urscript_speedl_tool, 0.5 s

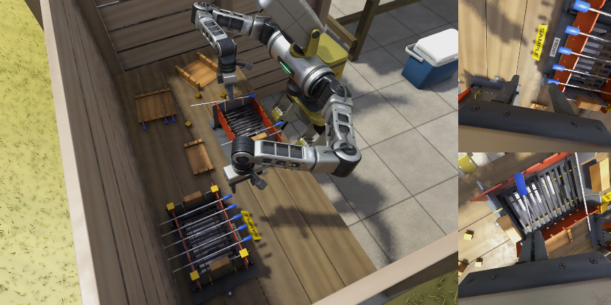R -30 893 866, 6 96 -26, 16 -26 -95, 4. L 10 889 463, 0 100 0, -92 0 -40, 60. Base. Camera 1096, -3 83 56, 100 4 0

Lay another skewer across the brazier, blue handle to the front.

speedl(in_tool([0.109, 0.037, 0.063, -0.08, 0.08, -0.42]), a=5) # right
rq_move(255) # right
speedl(in_tool([0.000, 0.000, 0.000, 0.00, 0.00, 0.00]), a=5) # left
rq_move(115) # left
set_base([0.000, 0.000, 0.000])
